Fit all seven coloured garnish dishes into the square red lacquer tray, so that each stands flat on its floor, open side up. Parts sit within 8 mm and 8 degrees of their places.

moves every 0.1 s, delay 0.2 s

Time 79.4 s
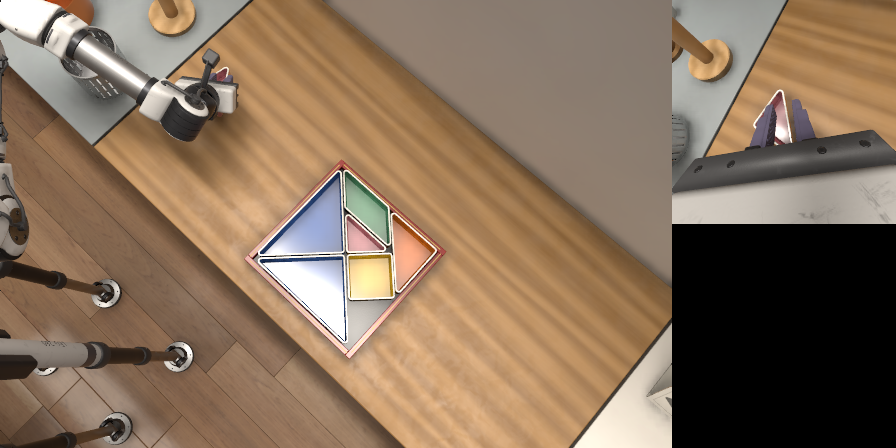C577 R438774391510573568599501485024e355701387

R499507499
R498514498
R499519498
R500518499
R500514500
R500509500
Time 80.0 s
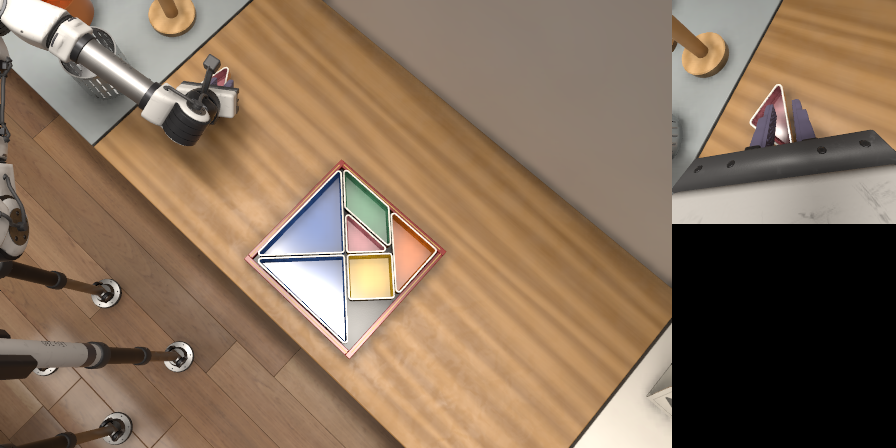C577 R438779391510573568599501485024e356704388

R500504500
hold
R500500500
R500500500500500500476
hold
hold
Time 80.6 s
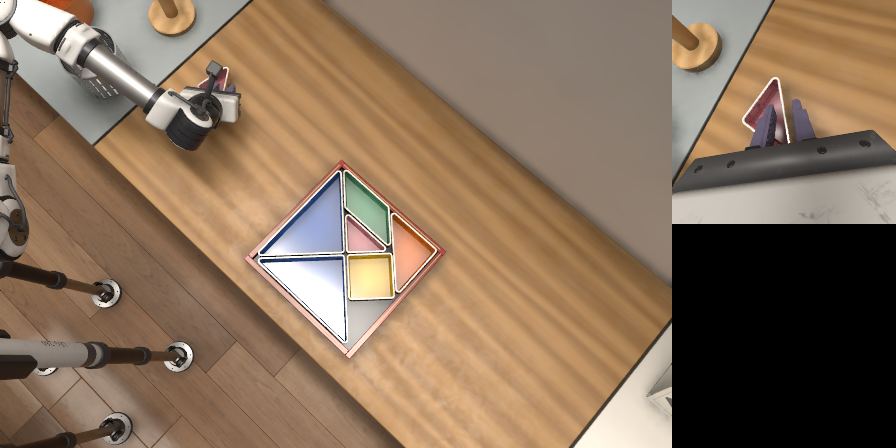C577 R438784391510573568599501485024e358707389

hold
hold
hold
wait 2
R500493500
R500485500
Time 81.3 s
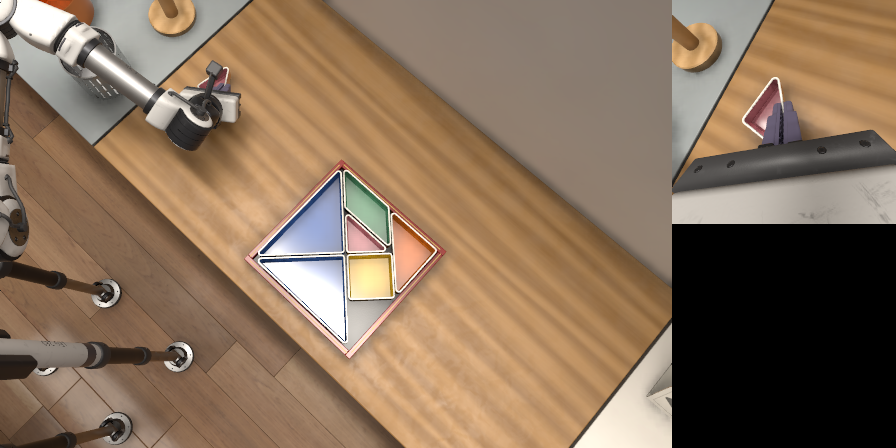C577 R438784391510573568599501485003e358707389

R500474500e494482495
R501466497
R508463487500502500500
R515466475500504500500
R523478463500505500500
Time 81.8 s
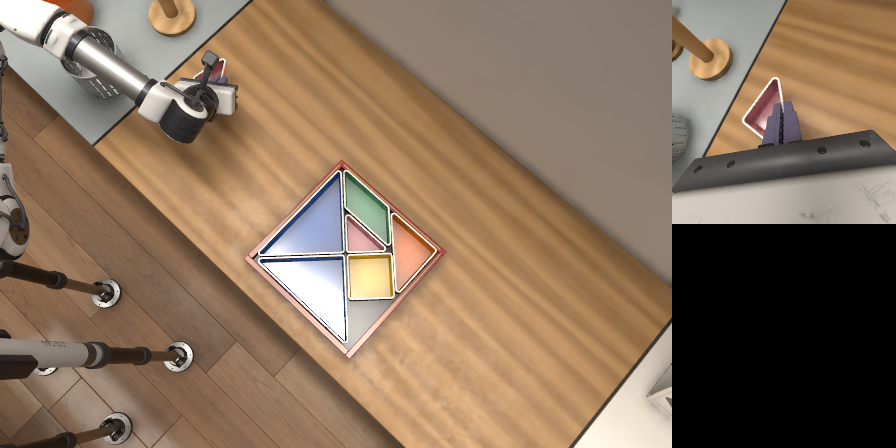C577 R438772390510573568599500485003e355701387

R528490456500506500500
R530497452500507500500
R530499452500507500500
R529500452500506500500
R529501452500506500500
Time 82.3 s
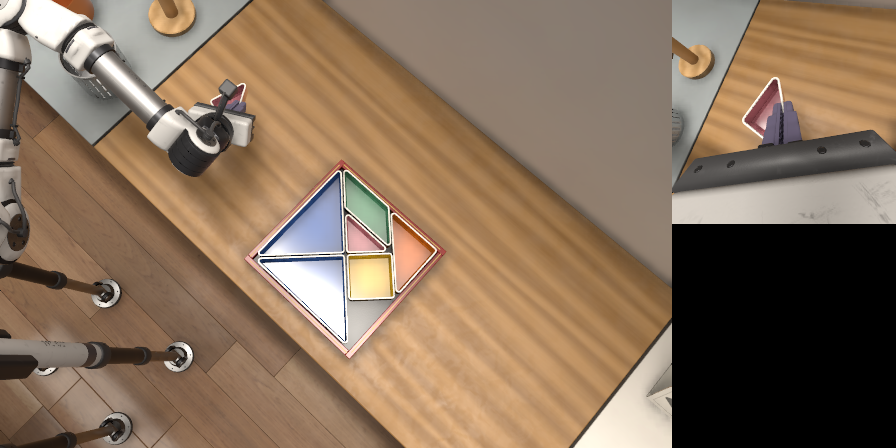C577 R452764369518573567597500474003e371696384

R530500452500507500500
R530500452500507500500
R529500452500507500500
R529500452499507500500
R529500452499507500500
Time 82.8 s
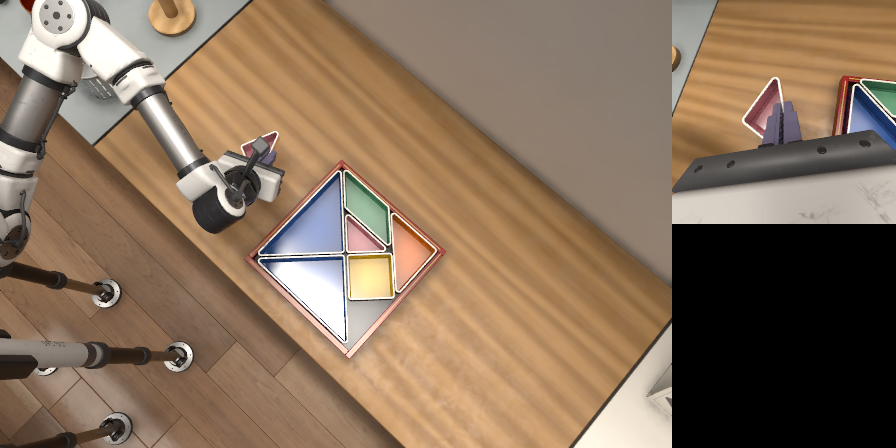C577 R467764344525572564593501463003e396698376

R529500452500507500500
R530500452500507500500
R530499452500507500500
R529499452500507500500
R529500452500507499500
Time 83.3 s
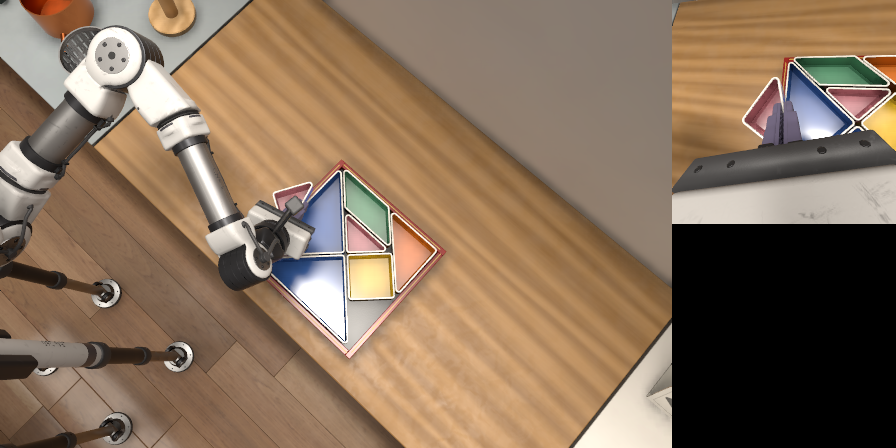C577 R483764319532573561588501452003e418701361

R529500452499507499500
R529500452499507500500
R529500452500507500500
R529500452500507500500
R529501452500507500500
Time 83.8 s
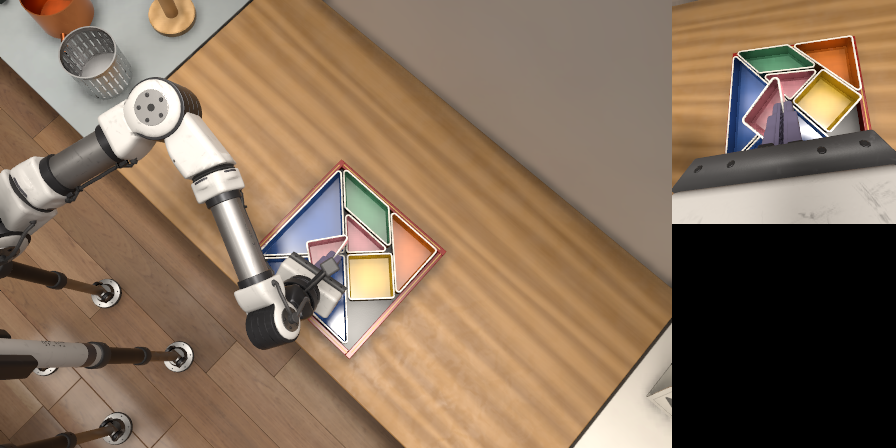C577 R499764294539573556581501442003e433704341

R529502454500507499500
R524505461500506499500
R517508472500504499500
R510511484500503500500
R506511492
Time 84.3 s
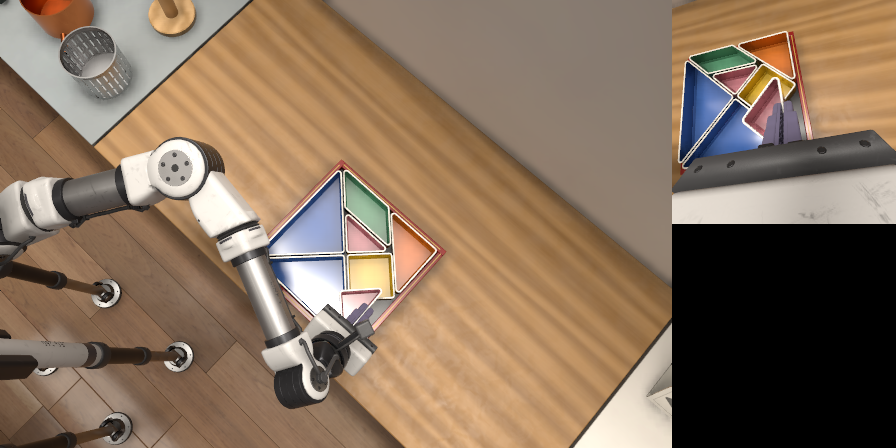C577 R513766271545573552575501433003e442708320

R502509497
R500506499
R500503500
hold
hold
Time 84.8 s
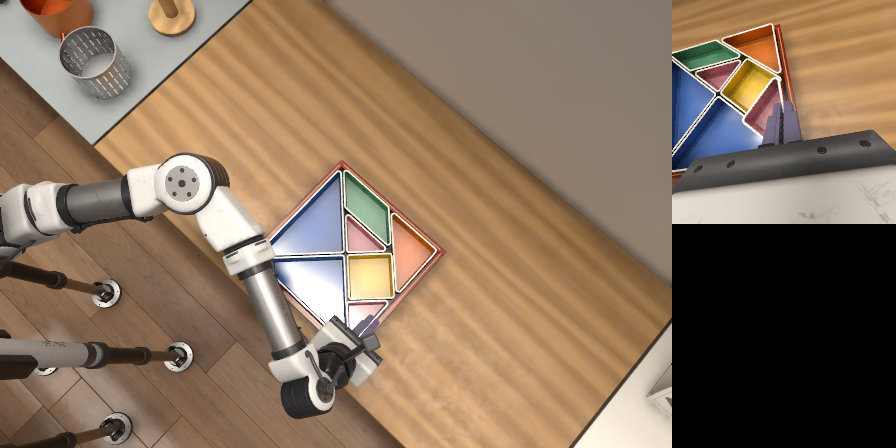C577 R515770268546573551573501432003e444711315

hold
R500501501
R502502503500500499500
R504503503
R503504502
R501505501
R500505500
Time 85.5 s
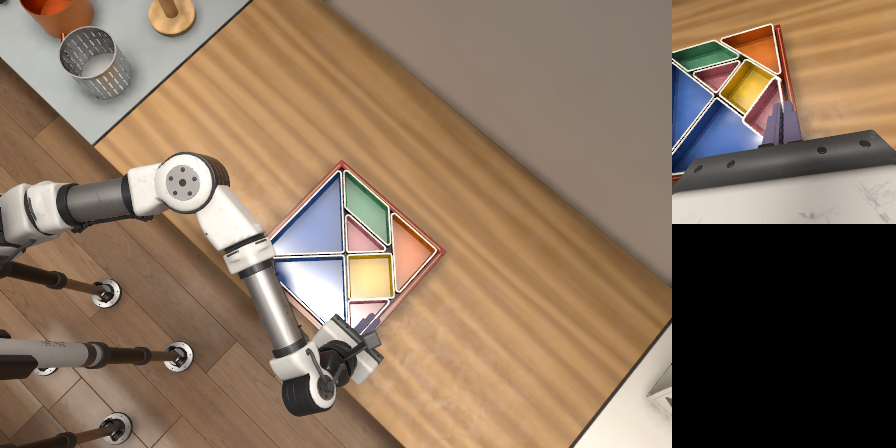C577 R516771269547572551573500432003e444712315

R500505500
R500506500
R500506500
R500506500
R500505500
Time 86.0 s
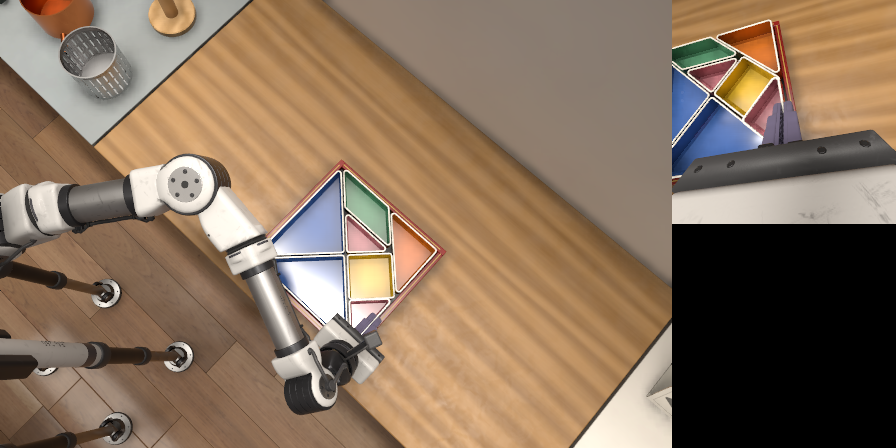C577 R516774269547572551573500432003e444714315

R500506500
R500506500
R500506499
R500505500
R499505500
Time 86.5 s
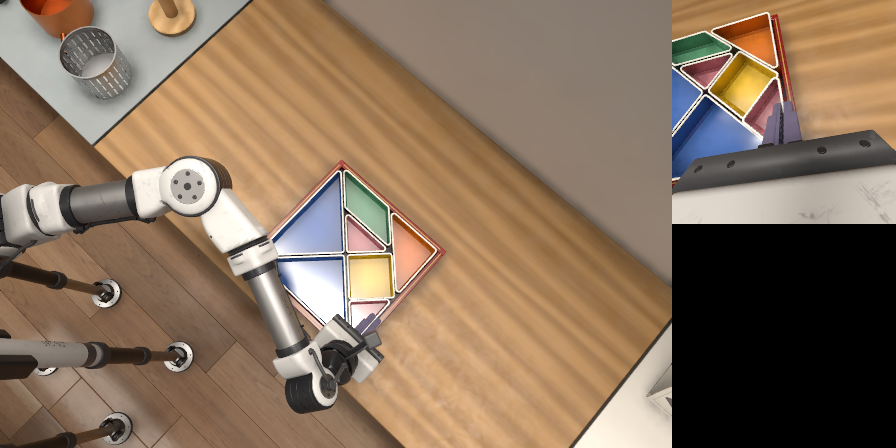C577 R516777269547572551573500432003e444715315

R499506500
R500506500
R500505500
hold
R500501500
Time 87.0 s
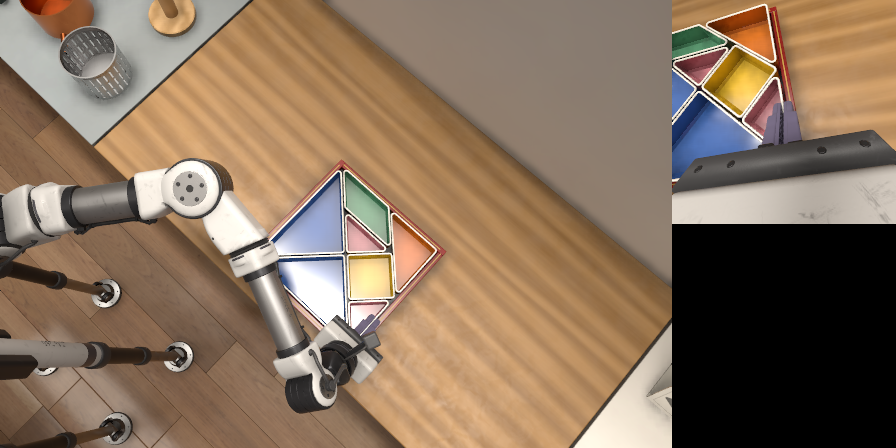C577 R516780269547572551573500432003e444717315

hold
hold
R500501500500499500512
hold
R500501500500500500500
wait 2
